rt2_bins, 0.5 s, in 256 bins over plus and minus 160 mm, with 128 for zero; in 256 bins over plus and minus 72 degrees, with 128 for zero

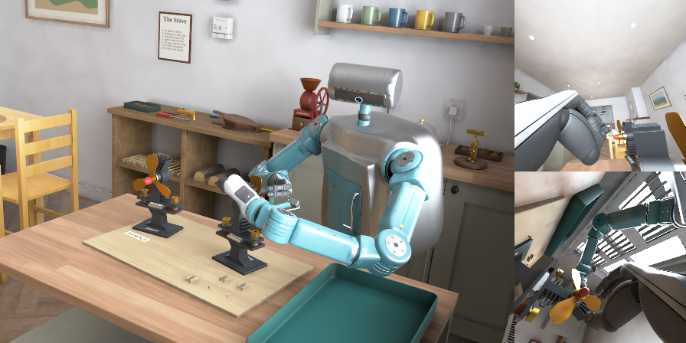R 453 31 187, 91 39 9, -40 88 27, 38, tips 15 20 124, 21 73 125, 4 73 125. L 613 144 242, 1 -93 -37, -58 30 -76, 0, tips 21 -44 80, 17 -48 125, 6 -43 74. Base. Camera 1107 1401 707, -40 -87 -29, -92 40 7

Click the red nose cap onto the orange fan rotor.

0 150 38 129 137 125 125 154 128 128 128 128 128 128 128 128 128 126 127 190 128 128 128 255 128 128 128 128 128 128 128 128 128 128 128 128
